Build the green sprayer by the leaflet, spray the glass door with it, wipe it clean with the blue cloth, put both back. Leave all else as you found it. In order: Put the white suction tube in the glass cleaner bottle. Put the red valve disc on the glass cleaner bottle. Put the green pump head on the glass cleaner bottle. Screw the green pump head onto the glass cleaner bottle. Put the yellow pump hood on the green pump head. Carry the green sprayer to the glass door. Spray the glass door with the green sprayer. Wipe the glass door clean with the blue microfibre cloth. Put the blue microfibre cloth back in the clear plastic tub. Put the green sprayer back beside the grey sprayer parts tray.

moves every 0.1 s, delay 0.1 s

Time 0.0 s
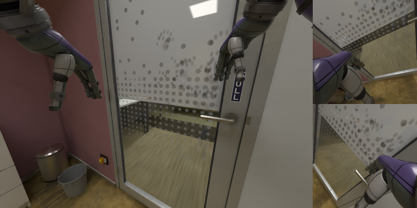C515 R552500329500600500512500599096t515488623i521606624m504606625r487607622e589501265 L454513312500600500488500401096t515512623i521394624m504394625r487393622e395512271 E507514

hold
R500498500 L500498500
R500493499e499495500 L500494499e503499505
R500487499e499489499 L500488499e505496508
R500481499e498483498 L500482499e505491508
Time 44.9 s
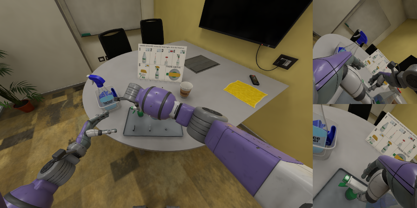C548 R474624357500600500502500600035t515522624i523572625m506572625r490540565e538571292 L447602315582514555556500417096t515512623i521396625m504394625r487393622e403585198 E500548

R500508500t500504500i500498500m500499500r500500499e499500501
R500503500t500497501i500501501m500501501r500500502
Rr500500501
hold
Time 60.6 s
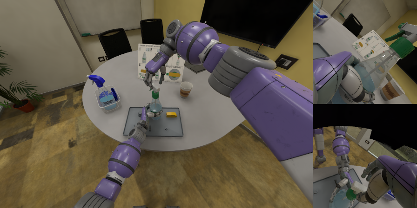C548 R500579355499600500415499448040t515519625i524574626m506574625r490541566e547534304 L502627356582514555556500417063t516489624i520408627m504413626r487411622e455607240 E500548

hold
R500507500t500506500i500494500m500496501
R500513500
R500517500t500506500i500494500m500495500
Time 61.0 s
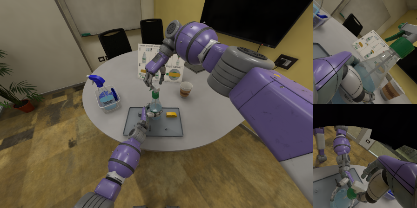C548 R500581355500600500415500448035t515522625i524571626m506572625r490541566e546534304 L502627356582514555556500417063t516489624i520408627m504413626r487411622e455607240 E500548

R500513500t500505500i500494500m500494500
R500509499t500505500i500494500m500494500
Rt500505500i500494500m500495500
Rt500505500i500494500m500494500
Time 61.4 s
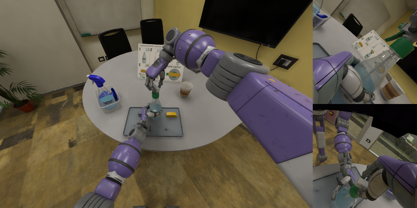C548 R500585355500600500415500448021t515529625i524563626m506565626r490541566e546537304 L502627356582514555556500417063t516489624i520408627m504413626r487411622e455607240 E500548

Rt500505500i500494500m500494500
Ri499499500m500499500
R500500501500502500500t500511497i499495498m500496498r500500499 Li501508501m500513498
R500501501500514500500t501520492i498490496m500492495r500500497
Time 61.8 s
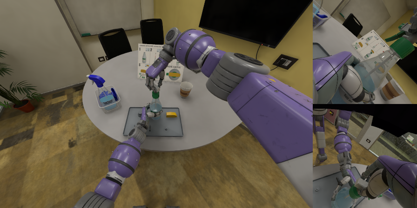C548 R500585355500600500414500448016t515531625i524561626m506562626r490541566e546537304 L502627356582514555556500417063t516489624i520408627m504413626r487411622e455607240 E500548

R500501501500528500500t503526489i498486494m500487493e550506497
R502500500500541500500r500500497
R501500499500549500500i497487495m499486494r500500497
R500500499500550501500t504525490
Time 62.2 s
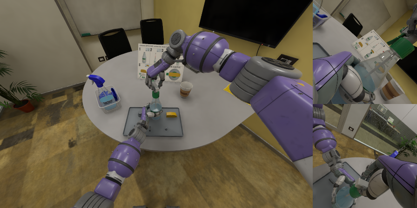C548 R500586355501600500401501488013t514533624i525559625m507562625r490541562e562538302 L502627356582514555556500417063t516489624i521408627m504413626r487411622e454607240 E500548

R500499499500549502500r500500497e539488488
R500499500500546502500
R500499500500544501500t505525490r500501497
R500500499500543500500e506489498
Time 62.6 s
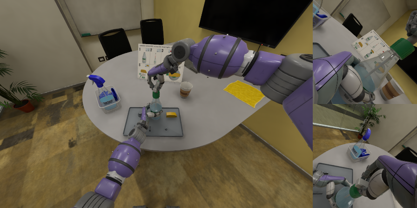C548 R500586355500600499416500554013t514533624i524559625m507562625r490541559e578535298 L502627356582514555555500417063t516489624i521408627m504413626r487411622e455607240 E500548

R500499499501544500500
R500499500501546500500r500501498
R499499501500550500500
R499499501500552500500e469496511
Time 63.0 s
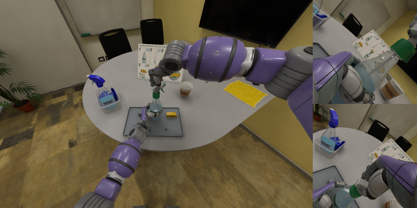C548 R500586355500600500463500593013t515533624i524560625m507562625r490542556e578531298 L502627356582514555556500417063t515490624i521409627m504413625r488411622e455607240 E500548

R499499500500554500500
R500499500501554500500
R500499500500553499500e452501508
R500499500500553499500
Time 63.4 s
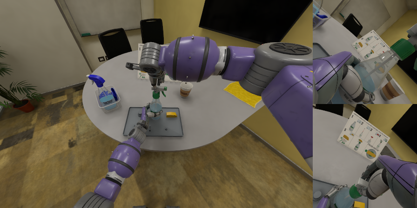C548 R500586355499600500537500593013t515533624i524560625m507562625r490542556e564531302 L502627356582514555556500417063t515490624i521409627m504413625r488411622e455607240 E500548

R500499499500547499500
R500499498500539499500e461501500
R500498499499523500500
R500498499500510500500
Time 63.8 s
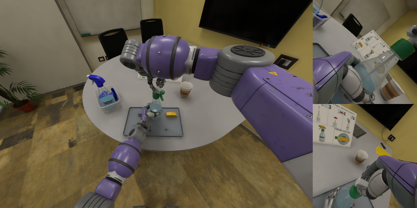C548 R500586355500600500584500555013t515533624i524560625m507562625r490542556e546533304 L502627356582514555556501417063t515490624i521409627m504413625r488411622e455608240 E500548

L500501500499500500500
hold
hold
R500497500t504521493i498489497m499489496r500501500 Lt503473496i499507501
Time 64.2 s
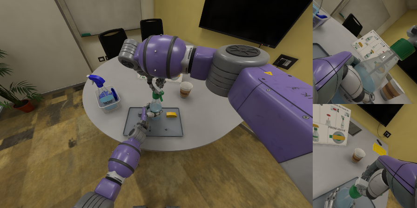C548 R500586355499600501586500552013t515533624i524560625m507562625r490542556e543533304 L502627356582514555556500417063t515490624i521409627m504413625r488411622e455607240 E500548

R500495500t501508498i499496499m499496499r500501500
R500490500t500499500i500500499m500501500r500499500e498491501
R500486500i500501499r500499500e498486501
R500485500t500499499i500502499m500502499e500485500
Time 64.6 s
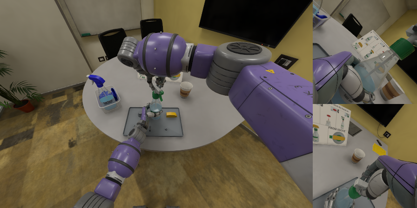C548 R500584355500600501586500552016t515531625i524561625m506563626r490542556e543531304 L502627356582514555556500417064t516490624i521408627m504413625r488411622e455607240 E500548

R500488499499498500500t500499499i500502500m500502499e503487499
R500494500499486500500t500495500i500506501m500505500r500499502e513490500
R501498501500472500500t500490500i500510500m500510500r500499505e525492501
R501500500500459500500t500490500i500511500r500498508
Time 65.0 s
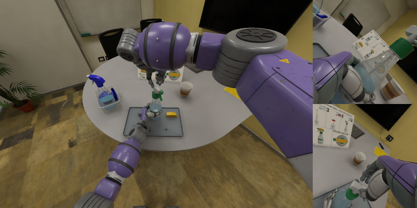C548 R500579355500600500578500562023t515528624i524565625m507567625r490542557e545526304 L502627356582514555556500417064t516490624i521408627m504413625r488411622e455607240 E500548

R501500499500452500500r500499506
R500500500500448500500r500500505
R500500500500447501500
R500500500500447501500r500500502
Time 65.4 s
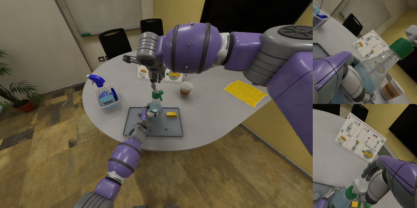C548 R500579355501600500522500598039t515520624i524574625m507574625r490540565e562524303 L502627356582514555556500417064t516490624i521408627m504413625r488411622e454607240 E500548

R501500500500447501500
R500500500500449501500e529505490
R500500500500450501500
R500499501500453501500
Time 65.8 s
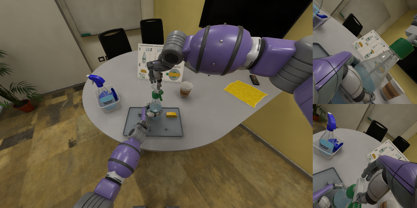C548 R500579354501600500450500586040t515520624i524574625m507574625r490540566e577527298 L502627356582514555556500417064t516490624i521408627m504413625r488411622e454607240 E500548

R501500501500455501500
R500500501499454501500
R500500501500453500500
R499500500500451500500
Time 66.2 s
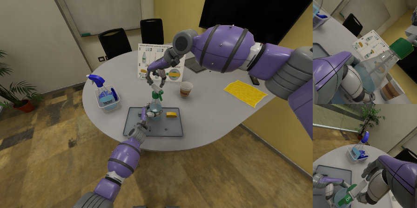C548 R500579355500600500408500538040t515520624i524574625m507574625r490540566e579532298 L502627356582514555556500417064t516490624i520408627m504413625r487411622e454607240 E500548

R500501500500449500500
R499501500500450500500
R499500500500454500500
R499500499500465500500e441486505
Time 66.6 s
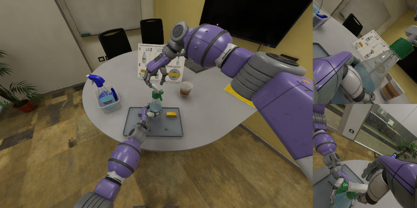C548 R500579355499600500405499470040t515520624i524574625m507574625r490540566e562536302 L502627356582514555556500417064t516490624i520408627m504413625r487411622e454607240 E500548

R500500499500481499500
hold
hold
hold
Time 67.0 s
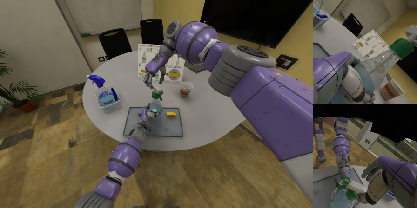C548 R500580355499600500414499449040t515520624i524574625m507574625r490540566e546533304 L502627356582514555556500417064t516490624i520408627m504413625r487411622e455607240 E500548

R500506500t500503500i500496500m500496500
R500513500t500504500i500495500m500495500
R500516500m500495500
R500514500t500503500i500495500m500495500
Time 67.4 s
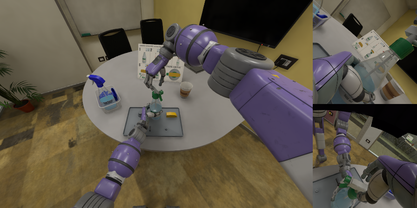C548 R500583355500600500414500449033t515522624i524571625m506570625r490540566e546534304 L502627356582514555556500417064t516490624i520408627m504413625r487411622e455607240 E500548

R500508500t500503500i500495500m500495500
R500503500500499500500i500495500m500495500
Rt500503500i500495500m500495500
R500500500t500503500i500495500m500495500
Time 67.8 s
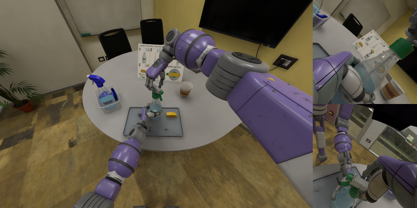C548 R500586355500600500415500448024t515525624i524565625m506564625r490540566e546536304 L502627356582514555556500417064t516490624i520408627m504413625r487411622e455607240 E500548

Rt500503500i500495500m500495500
R501500500500503500500t500504500i500495500m500501500
R501500501500514500500i500495500 Lt501473496i501509501
R501501501500527500500t499504500
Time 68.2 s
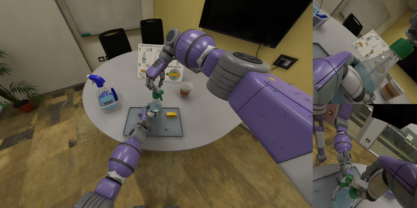C548 R500586355500600500413500451017t515529624i524559626m507562626r490540566e546536304 L502627356582514555555500417064t516490624i520408627m504413625r487411622e455607240 E500548

R501500500501541500500t500504499i499497499m500495499e564505493
R501500500501550500500t502513496i498494497m499489496r500500498
R500500499500551501500t504522493i498490496m499485494r500500497e553491487
R500500499500548502500t504524491i498489495m499486493r500500497
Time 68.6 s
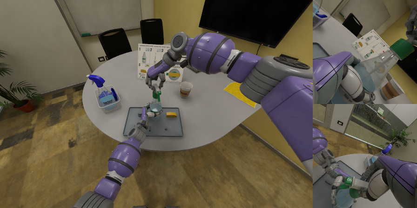C548 R500586355501600500400501507014t514530624i523557625m506562625r490540565e568537301 L502627356582514555555500417064t516490624i521408627m504413625r487411622e454607240 E500548

R500499500500546502500t504524491i498488496m499486494r500500497
R500499500500543501500r500500497
R500499500501543501500r500500497
R499499500501544500500i497488495r500500497
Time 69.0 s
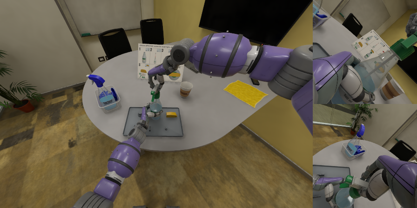C548 R500586355500600499424501564013t515531624i524557625m506561625r490540561e579530298 L502627356582514555555500417064t515490624i521409627m504414625r488411622e454607240 E500548

R499499500500545500500
R499499500500548500500r500501497
R500499500500552500500
R500499500500554500500
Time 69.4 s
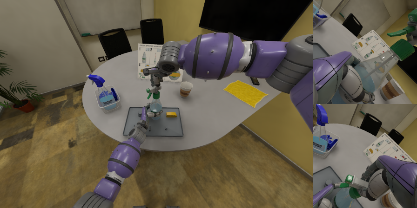C548 R500586355499600499479500598013t515531624i523558625m506561626r490541557e575527299 L502627356582514555555500417064t515490624i522409627m504414625r488411622e454607240 E500548

R499499500500554499500i498487495r500501499e456499510
R499499500500554499500
R500499500500553499500
R500499499500548499500e453506503
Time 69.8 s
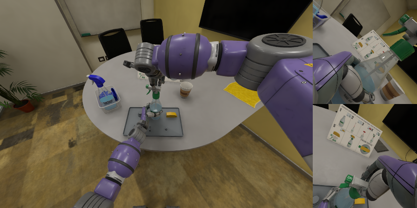C548 R500586355499600500552500586013t515531624i524558625m506561626r490542556e559528303 L502627356582514555556500417064t515490624i522409627m504414625r488411622e455607240 E500548

R499498498500540499500
R499498498500525499500 Lt503472496i499507501m500512498
R500499499499511500500
hold
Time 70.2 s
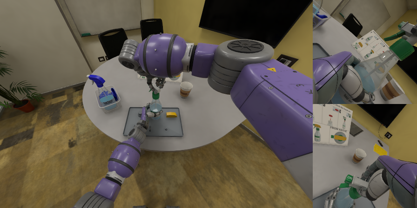C548 R500586355500600500585500552013t515531624i524558625m506561626r490542556e544530304 L502627356582514555555500417064t515490624i521408627m504414625r488411622e455607240 E500548

hold
R500497499t503520493i498489496m499488495r500501500
R500495499t501509498i499495499m500495498
R500490500t500499500i500501500m500501500r500499500
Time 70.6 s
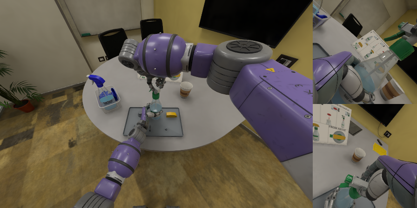C548 R500586355499600500585501552013t516531624i524558626m506561626r490543556e543530304 L502627356582514555555500417064t515490624i521408627m504414625r488411622e455607240 E500548

R500486500r500499500
R500485500t500499499i500502499m500502499
R500488499500498500500t500498500i500502500m500502500 Li500509500
R500493500500487499500t500495500i500508500m500505500r500499503
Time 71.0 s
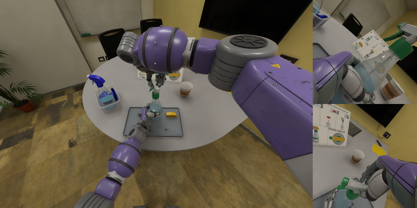C548 R500581355499600500585501552017t516530624i524560625m506563625r490542556e543528304 L502627356582514555556500417064t516490624i521408627m504414625r488411622e455607240 E500548

R500498500500473500500t500490500i500513500m500510500r500499505e526490500
R500500500500459500500i500512500m500510500r500500506
R501500500500451500500r500499506
R501500500500448500500t500498501m500502500r500499505
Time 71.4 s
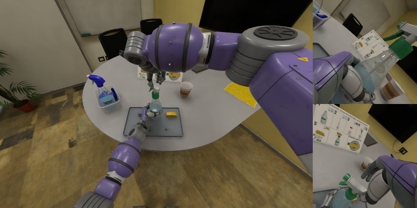C548 R500580355500600500556500583038t515520624i524573625m506573626r490541562e552525304 L502627356582514555556500417063t516489625i521410627m504413625r488411622e454607240 E500548

R500500500500447501500e548499491
R500500499500446501500
R500500499500446501500
R501500500500450501500e529506490
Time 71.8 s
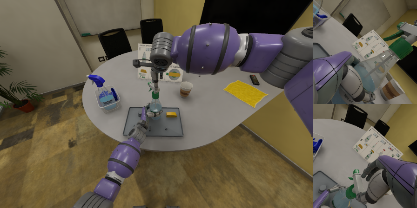C548 R500580355500600500485500599040t515519625i524574626m506574626r490540566e571524300 L502627356582514555555500417063t516489625i521410627m504413625r488411622e454607240 E500548

R501500501500451501500e520501492
R500500501500454501500
R500500501500455501500
R500500501499455500500
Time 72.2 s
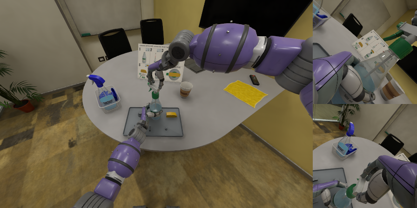C548 R500580355500600500425500566040t515519625i524574626m506574626r490540566e580526297 L502627356582514555556500417063t516489625i521410627m504413625r487411622e454607240 E500548

R500500501500454500500
R499500500500452501500
R500501500500450500500
R500500500500448500500
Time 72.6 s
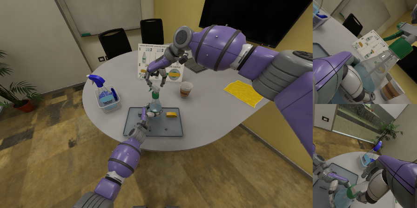C548 R500580355500600500400500507040t515519625i524574626m506574626r490540566e574534300 L502627356582514555556500417063t516489625i521410627m504413625r487411622e454607240 E500548

R499500500500454500500
R499500500500464500500
R500500499500479499500 Lt501473495i500507501m500513498
hold
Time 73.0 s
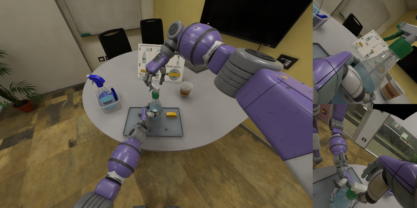C548 R500580355498600500413498451040t515519625i524574626m506574626r490540566e551534304 L502627356582514555556500417063t516489625i521410627m504413625r487411622e455607240 E500548

hold
hold
R500507501t500505500i500496500m500496500
R499513500t500507500i500494500m500494500
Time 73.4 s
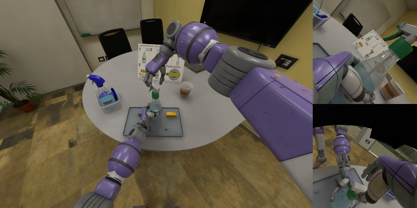C548 R500580355499600500414499448040t515519625i524574626m506574626r490540566e546534304 L502627356582514555556500417063t516489624i520409627m504413625r487411622e454607240 E500548

R500516500i500494500m500494500
R500513500t499506500i500494500m500494500
R500509500t499505500i500494500m500494500
Rt500505500i500494500m500494500 Lt500474496
